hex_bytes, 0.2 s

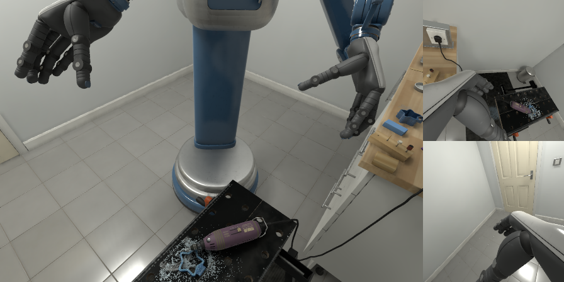R -314 239 428, -19 67 -71, -93 11 35, 136, tips 21 -15 175, 30 148 177, 6 149 178, -18 150 173, -40 147 146. L 309 341 483, -72 62 -30, -63 -42 65, 136, tips 21 15 175, 30 -148 177, 6 -149 178, -18 -150 173, -40 -147 146. Camera 1433, 2 70 72, 100 -3 0

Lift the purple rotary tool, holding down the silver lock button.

800800800800800800000800800800800800800800800800800800800800800800803800803800800800000800800800800800800800800800800800800800800800
